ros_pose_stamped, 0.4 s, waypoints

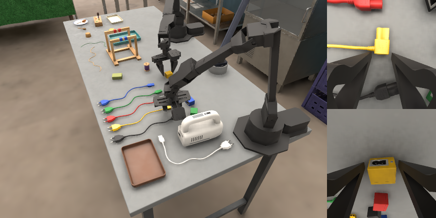R 276 -37 19, -1 22 -98, -99 -13 -1, 49. L 358 225 13, -3 -32 -95, -100 6 1, 29. Camera 605 912 695, -22 -70 -68, -95 32 -2
right_pose: {position: {x: 0.2760, y: -0.0373, z: 0.0186}, orientation: {x: -0.748, y: 0.655, z: 0.079, w: 0.078}}
right_gripper: {position: 0.0490}
left_pose: {position: {x: 0.3583, y: 0.2255, z: 0.0125}, orientation: {x: 0.675, y: -0.719, z: 0.107, w: 0.121}}
left_gripper: {position: 0.0289}

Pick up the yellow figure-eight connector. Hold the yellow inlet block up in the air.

right_pose: {position: {x: 0.2756, y: -0.0373, z: 0.0182}, orientation: {x: -0.750, y: 0.652, z: 0.079, w: 0.078}}
right_gripper: {position: 0.0245}
left_pose: {position: {x: 0.3587, y: 0.2242, z: 0.0128}, orientation: {x: 0.675, y: -0.719, z: 0.107, w: 0.121}}
left_gripper: {position: 0.0085}
